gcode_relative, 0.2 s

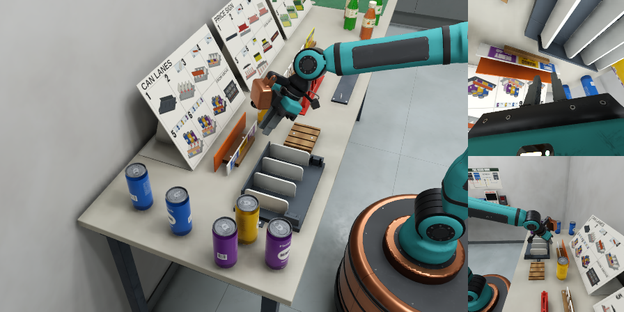R 624 -83 124, 52 18 -83, -33 94 -1, 20. Camera 695 858 861, 2 -74 -67, -100 -2 -1

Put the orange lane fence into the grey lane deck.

G91 G1 X14.9 Y-5.9 Z-1.1 A-0.7 B2.2 C7.4 S20.3
